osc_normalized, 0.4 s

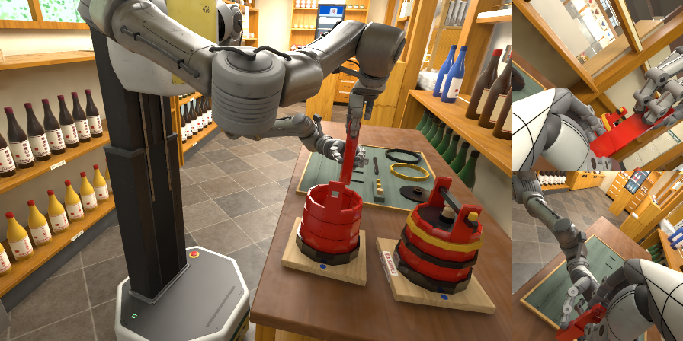R 568 59 1036, 1 -5 -100, -19 98 -5, 18, tips 16 33 134, 26 67 135, 7 68 135, -11 43 71. L 571 65 950, 20 -98 0, -98 -20 0, 25, tips 15 -28 134, 26 -68 136, 7 -69 135, -12 -46 60. Base. Camera 642 -735 1267, -36 83 -43, 91 42 4

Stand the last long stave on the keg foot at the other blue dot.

[0.005, -0.001, -0.073, 0.000, 0.000, 0.000, 0.92, 0.004, 0.022, 0.006, 0.000, -0.037, 0.004, 0.000, -0.037, 0.000, 0.000, 0.000, 0.000, 0.000, 0.000, 0.000, 0.000, 0.000, 0.000, 0.81, 0.000, 0.000, 0.000, 0.000, 0.000, 0.000, 0.000, 0.000, 0.000, 0.000, 0.000, 0.000, 0.000, 0.000, 0.000]
